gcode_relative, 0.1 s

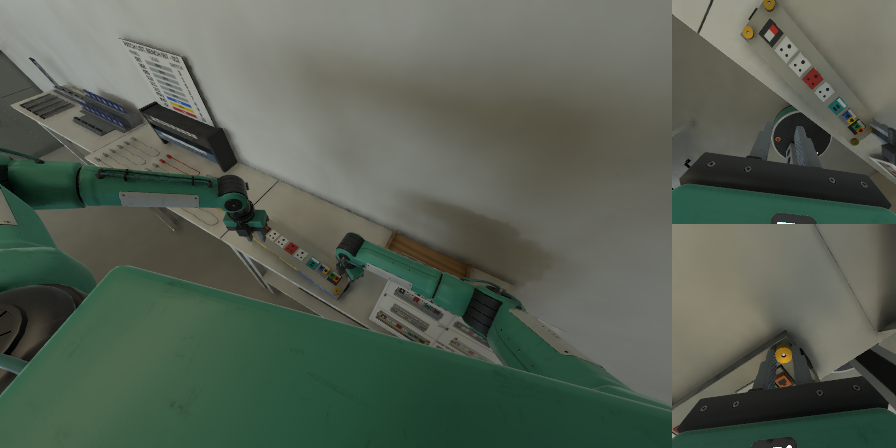R 451 54 54, 0 -1 -100, -72 -70 1, 22. L 428 361 234, 0 -1 -100, 21 -98 0, 32. Base. Head 14 55. Camera 126 21 855, 55 14 -82, 24 -97 0

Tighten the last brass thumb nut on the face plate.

T1 G91 G1 X0.1 Y0.3 Z-0.1 A0.0 B0.1 C-10.4 S12.4
